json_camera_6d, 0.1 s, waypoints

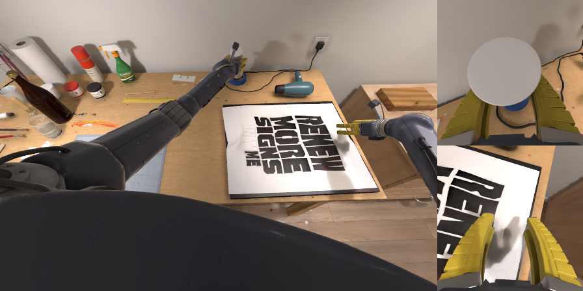R 584 -83 780, -13 -11 98, 98 -19 11, 62. L 102 -461 933, 33 -59 74, 94 30 -18, 62. Head 15 59. Camera 709, 0 -52 -86
{"right": {"position": [0.584, -0.083, 0.780], "rotation": [-0.173, -0.976, -0.136, 0.976, -0.188, 0.110], "gripper": 0.062}, "left": {"position": [0.102, -0.461, 0.933], "rotation": [0.117, -0.751, -0.650, 0.935, 0.304, -0.182], "gripper": 0.062}, "head": [0.269, 1.029]}

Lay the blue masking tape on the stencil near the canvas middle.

{"right": {"position": [0.584, -0.083, 0.780], "rotation": [-0.171, -0.976, -0.135, 0.977, -0.186, 0.106], "gripper": 0.061}, "left": {"position": [0.101, -0.455, 0.944], "rotation": [0.120, -0.758, -0.641, 0.937, 0.300, -0.179], "gripper": 0.050}, "head": [0.276, 1.025]}
